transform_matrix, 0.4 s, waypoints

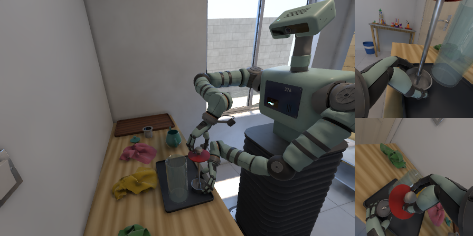R 495 51 218, 0 0 -100, 100 9 0, 38, tips 12 13 105, 18 64 105, 4 64 105. L 493 47 25, 81 8 -58, 10 -99 0, 63, tips 13 -3 105, 17 -78 105, 3 -79 105. Base. Camera 690 562 592, -20 -90 -39, -97 24 -6
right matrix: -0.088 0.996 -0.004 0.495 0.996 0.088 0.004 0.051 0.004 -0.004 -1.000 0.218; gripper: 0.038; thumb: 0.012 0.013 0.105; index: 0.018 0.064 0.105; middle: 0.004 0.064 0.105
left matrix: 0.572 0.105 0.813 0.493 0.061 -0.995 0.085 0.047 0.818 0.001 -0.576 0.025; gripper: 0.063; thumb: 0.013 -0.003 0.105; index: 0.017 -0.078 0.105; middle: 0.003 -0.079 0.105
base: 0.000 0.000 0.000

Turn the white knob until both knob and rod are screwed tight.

right matrix: -0.867 0.498 0.005 0.493 0.498 0.867 0.004 0.048 -0.002 0.006 -1.000 0.218
left matrix: 0.572 0.105 0.814 0.493 0.060 -0.994 0.086 0.046 0.818 -0.001 -0.575 0.026; gripper: 0.049; thumb: 0.014 -0.027 0.102; index: 0.017 -0.065 0.106; middle: 0.003 -0.068 0.104
